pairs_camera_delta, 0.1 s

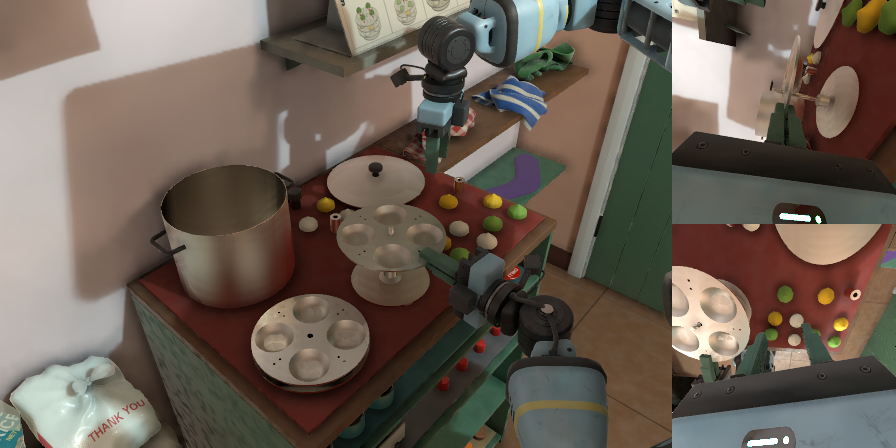R 181 -118 1002, 4 80 60, 44 -56 70, 48. L 148 54 893, -66 -43 62, 4 80 60, 3. Base. Camera 699, -4 -80 -60

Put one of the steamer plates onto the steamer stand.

R: position x=+0 y=+0 z=+0 | L: position x=+1 y=+18 z=+13 grip=-3
